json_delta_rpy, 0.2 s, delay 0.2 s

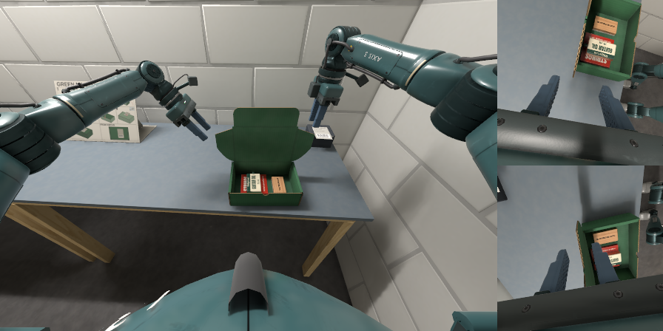R 619 -219 255, 0 6 -100, -100 0 0, 34. L 610 148 219, 1 -58 -81, -100 -3 0, 58. Base. Head 0 42. Camera 113 0 511, 74 0 -67, 0 -100 0

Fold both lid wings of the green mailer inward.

{"left": {"position": {"x": 0.4, "y": -0.6, "z": -0.4}}}
